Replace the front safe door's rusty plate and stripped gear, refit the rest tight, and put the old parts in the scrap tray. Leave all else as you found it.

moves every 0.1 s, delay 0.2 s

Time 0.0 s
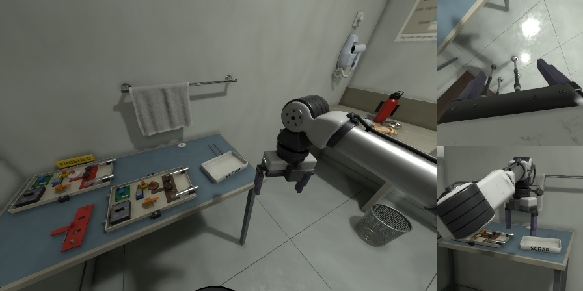C534 R541589322499600501600501506110e581551243

hold
B503497505
B510491516
B520483532
B530475547
B537469559
B542466566
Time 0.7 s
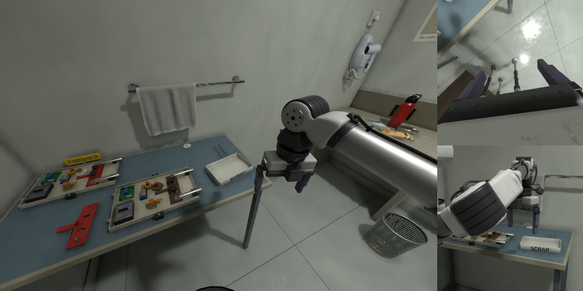C534 R541588322499600501600501506110e581551240

B543465568
B542466565
B537470558
B530476547
B520483533
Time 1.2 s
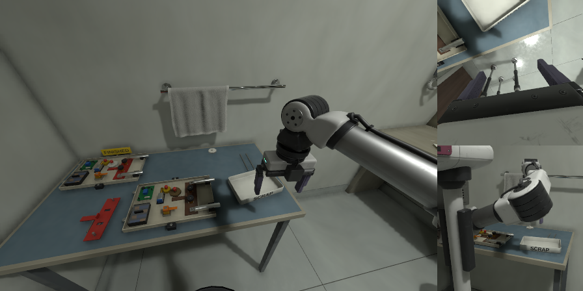C534 R541589322499600501600501506110e581551239

B510491516
hold
hold
hold
hold
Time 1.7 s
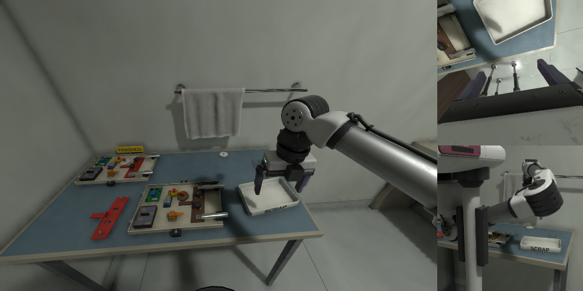C534 R541589322499600501600501506110e581551243

hold
R488503502500508500460
R475507505500517500460e498494515
R461510507500526499460e498494527
R452512509500533499500e498497538
R448513510500536500460e496499545
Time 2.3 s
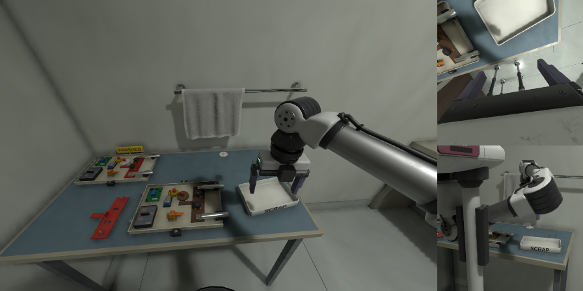C534 R536590323499600501600501494109e581549245

R447513510501536501460e494502548
R447513510501536500464e491504552
R448513510501536500500e487508557
R448514510500535500500e482506557
R448514510500535501500e478504554
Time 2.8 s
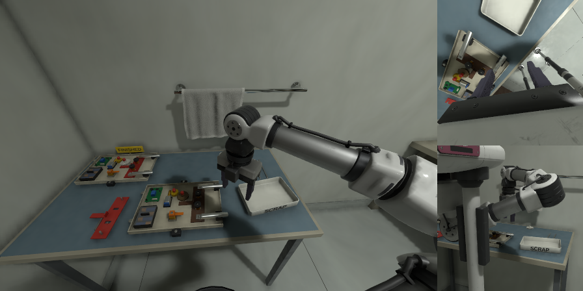C534 R509596328501600501578500437070e578548269

R449517510501538501500e474506552
R452519509501538500500e472503546
R465522506501527500500e478500531
R480521503501513501500e488501516
R493513501
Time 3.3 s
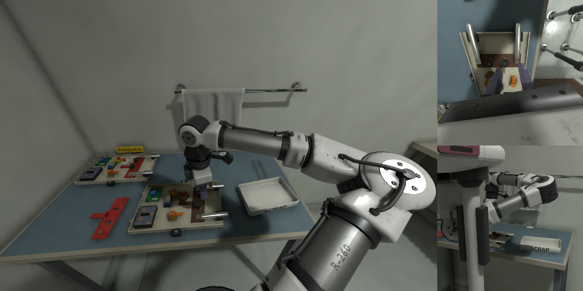C534 R482605333501600500523500403034e565551297

hold
R500500501500500500500
hold
hold
R501500500
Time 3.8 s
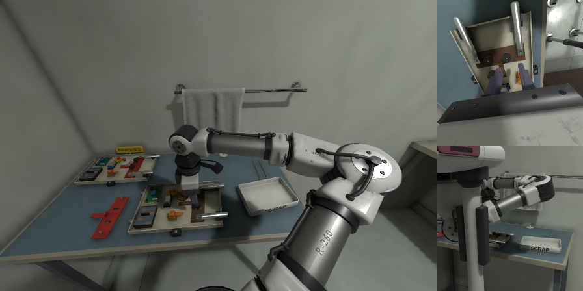C534 R477611334500600500511500401034e562551302

hold
hold
hold
R501509501
R502519503
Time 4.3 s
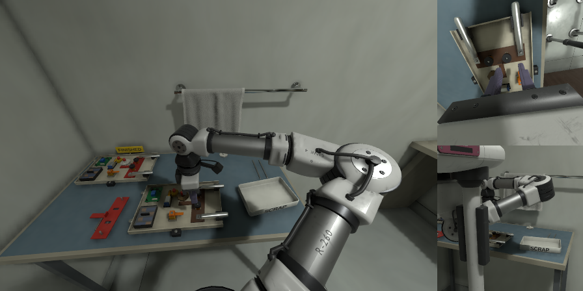C534 R477611334500600500511500401034e562551302

R502527505500501500500
R502530505
R502527503
R501520502
R501510501
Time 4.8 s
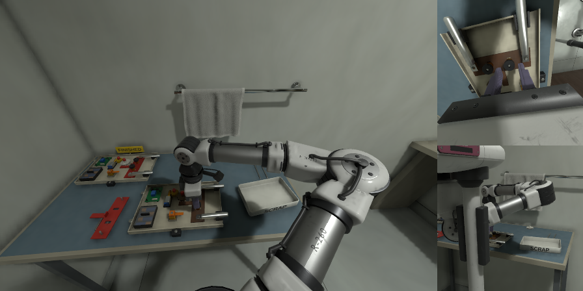C534 R478623336500600500510500401034e563556304

hold
R500500500
R500500500500500500478
hold
hold
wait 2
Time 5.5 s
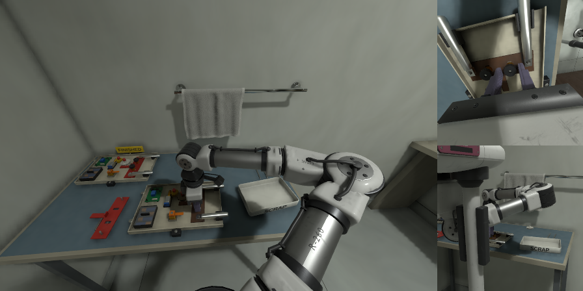C534 R479627336500600500511500401034e563559305

hold
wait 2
R500500500500475501500e501505500
R500500500499450501500
R500500500499439500500
R500500500499439500500e502517504
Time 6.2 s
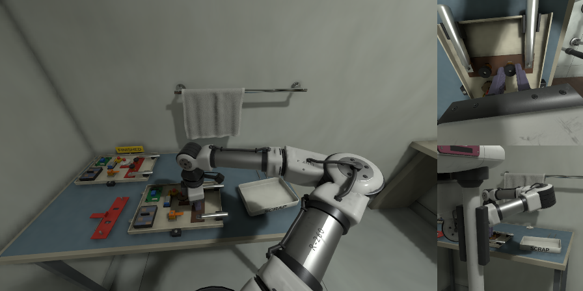C534 R479626336500600500533500406023e563559305

R500500500499438500500
R500500500499438500500e500514504
R500500500499438500500
R500500500499438499500
R500500500500438499500e499514504
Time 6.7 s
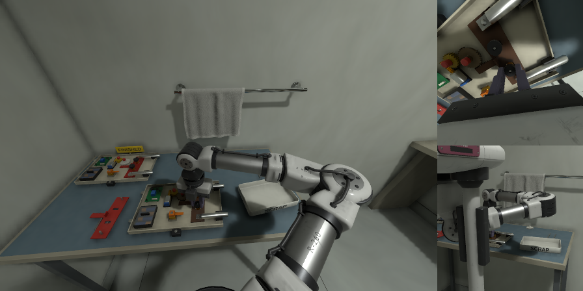C534 R478626336499600500599501488023e565568306

R500500500500438500500
R500500500500438500500e498512503
R500500500500438500500
R500500500499438500500e500510502
R500500500499438499500
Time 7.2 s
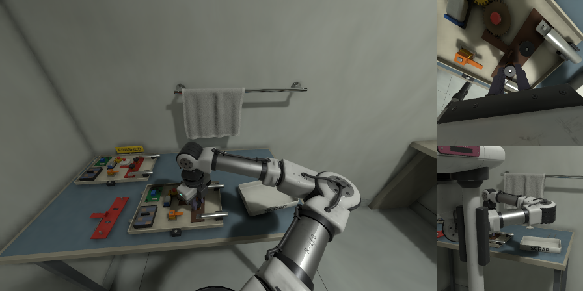C534 R478626336500600500554500584023e565576308

R500500500499438500500e499509502
R500500500499438500500e499503501
R500500500499438500500e500491499
R500500500499438500500
R500500501499438500500e500505501
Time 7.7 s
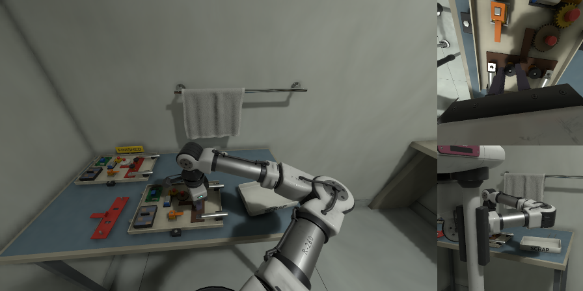C534 R478626336500600500448500585023e564581309

R500500501499438500500
R500500501500439499500e500494500
R500500501500439499500e501488499
R500500501500438500500e499496500
R500500501500442500510
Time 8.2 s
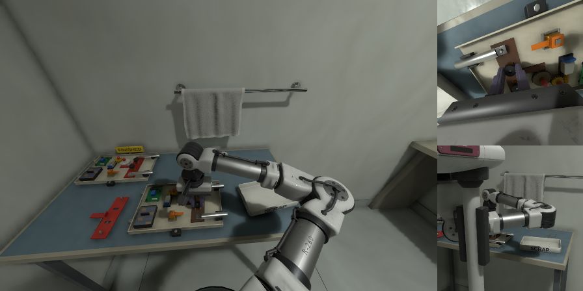C534 R478626336500600500400500490023e564581309

R500500501500463500506
R500500501500485500500
hold
hold
hold
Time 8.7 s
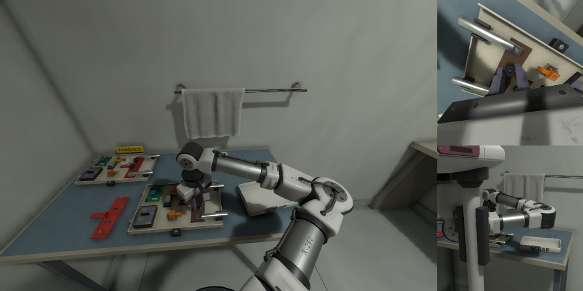C534 R479626336500600500428500431023e564582309

hold
hold
R500500500500525500500e500492499
R500500499500550500500
R500499499500561500500e502486497
R500500500500562500500
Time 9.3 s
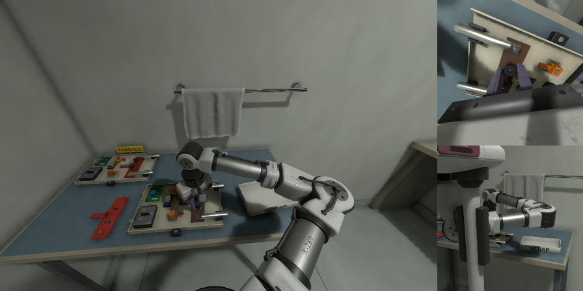C534 R479626336500600500414500449029e564581309

R500500500500562499500e501486498
R500500500501562500500
R500499500501562500500e500485497
R500500500500562500500
R500500500500562500500e499484497
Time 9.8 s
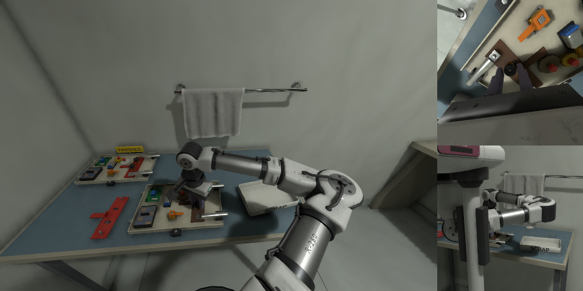C534 R478626336500600500417500555029e565574308

R500501500500562500500
R500500500500562500500e499483496
R500500500500562500500
R500500500501562500500e498482496
R500500500501562500500
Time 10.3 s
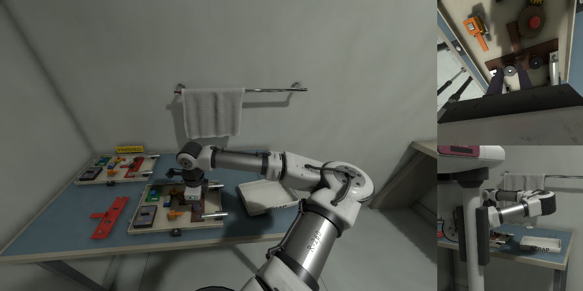C534 R478626336500600500513500599029e564566306

R500499500500561500500e496481496
R500500500500561500500
R500500500500562500500e499496499
R500500499500562500500
R500500500501562500500e500500500
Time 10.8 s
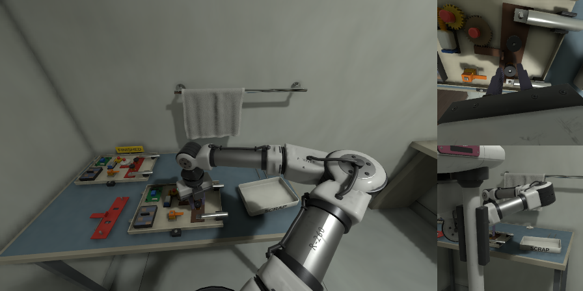C534 R479626336500600500595500532029e563557304

R500500500501562500500e501502500
R500500500500562500500
R500500500500562500500e500503501
R500499500501562500500
R500500500501558500483
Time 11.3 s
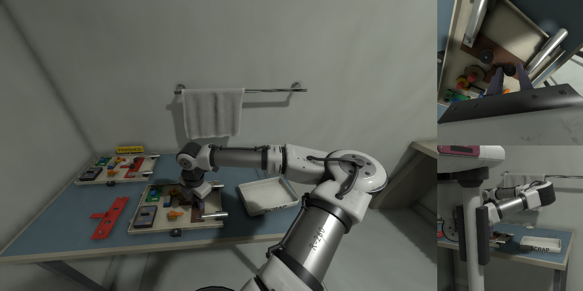C534 R479626336500600500569500428029e563557304

R500500500500537500500
R500500500500514500500
hold
hold
R500500500
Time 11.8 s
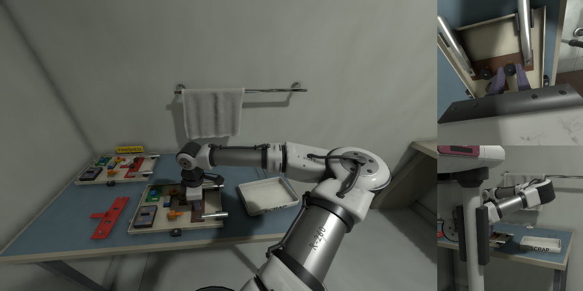C534 R478626336500600500510500401024e562555303

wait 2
R500500500500475500500
R500500500500450500500
R500500500500439500500e504519504
R500500500499439500500
R500500500499438500500e503517504
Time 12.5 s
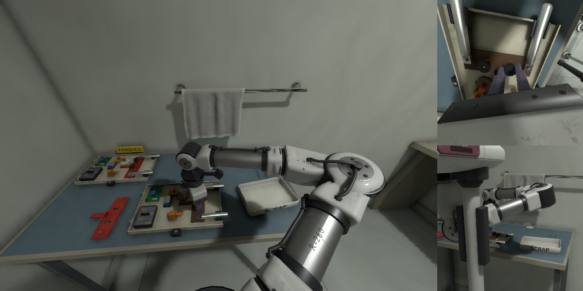C534 R478626336500600500553500415023e563559304

R500500500499438500500
R500500500499438500500e501515504
R500500501499438500500
R500500501499438500500e499513504
R500500501500438500500
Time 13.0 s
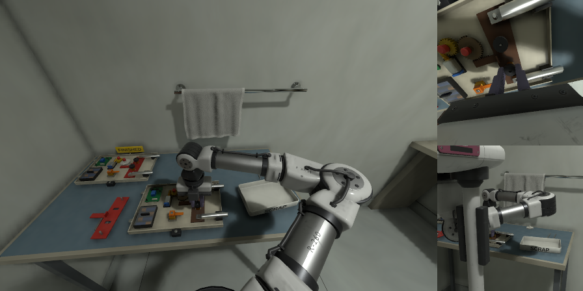C534 R478626336500600500599500511023e565568306

R500500501500438500500
R500500501500438500500e499513503
R499500501500438500500
R499500500500438500500e498512503
R499500500499438500500
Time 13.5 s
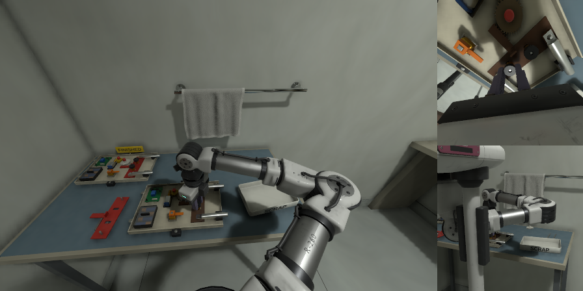C534 R479626336500600500534500594023e565575308

R500500500499438500500e499511502
R500500500499438500500e499505501
R499500500499438500500e501493499
R499500500499438500500e501494499
R500500500499438500500
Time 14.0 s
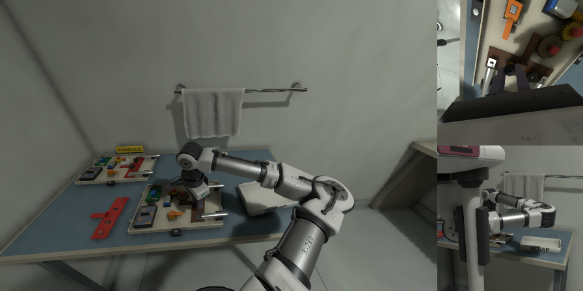C534 R479626336500600501430500571023e564581309

R500500500499438500500e498510502
R500500500499438499500e499491500
R500500500499438499500e501488499
R500500500499443499510
R500500500500463499506
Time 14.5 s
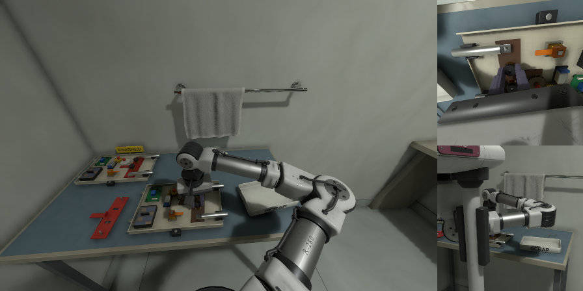C534 R478626336500600500405500468023e564580309

R500500500500485500500
hold
hold
hold
hold
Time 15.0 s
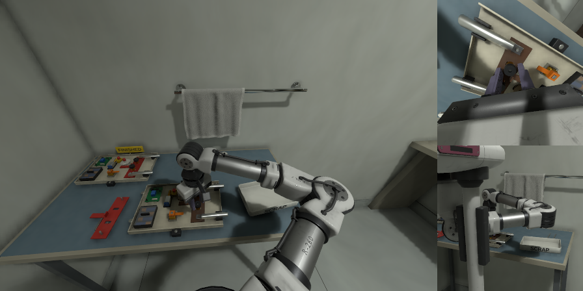C534 R478626336500600500428500430029e564581309

hold
R500500500500525500500e500492499
R500500500500550500500
R500499500500561500500e501484497
R500500500500562500500
R500500500501562500500
